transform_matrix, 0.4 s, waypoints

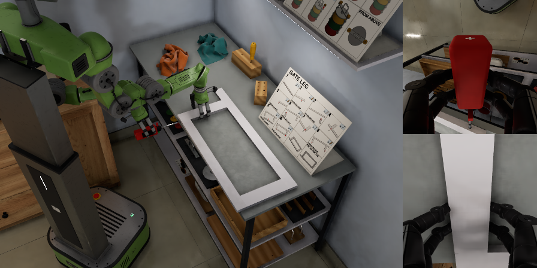R 570 -333 14, 0 0 -100, -57 -82 0, 52, tips 19 -34 145, 18 34 145, -18 34 145, -18 -34 145. L 329 -183 12, 0 -41 -91, 55 76 -34, 34, tips 20 25 144, 18 -26 144, -18 -24 144, -18 26 145. Base. Camera -734 -1097 1463, 59 34 -73, 50 -87 -1
right matrix: 0.819 -0.574 0.003 0.570 -0.574 -0.819 -0.001 -0.333 0.003 -0.001 -1.000 0.014; gripper: 0.052; thumb: 0.019 -0.034 0.145; index: 0.018 0.034 0.145; middle: -0.018 0.034 0.145; ring: -0.018 -0.034 0.145
left matrix: -0.834 0.552 0.002 0.329 0.503 0.761 -0.410 -0.183 -0.228 -0.341 -0.912 0.012; gripper: 0.034; thumb: 0.020 0.025 0.144; index: 0.018 -0.026 0.144; middle: -0.018 -0.024 0.144; ring: -0.018 0.026 0.145
base: 0.000 0.000 0.000

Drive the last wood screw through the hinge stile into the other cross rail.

right matrix: 0.818 -0.575 0.001 0.562 -0.575 -0.818 0.002 -0.328 0.000 -0.002 -1.000 0.008; gripper: 0.038; thumb: 0.019 0.015 0.119; index: 0.018 -0.029 0.102; middle: -0.018 -0.029 0.102; ring: -0.018 0.029 0.101
left matrix: -0.834 0.552 0.005 0.338 0.502 0.761 -0.412 -0.188 -0.231 -0.341 -0.911 0.019; gripper: 0.019; thumb: 0.019 -0.020 0.116; index: 0.017 0.032 0.097; middle: -0.019 0.033 0.097; ring: -0.019 -0.033 0.100
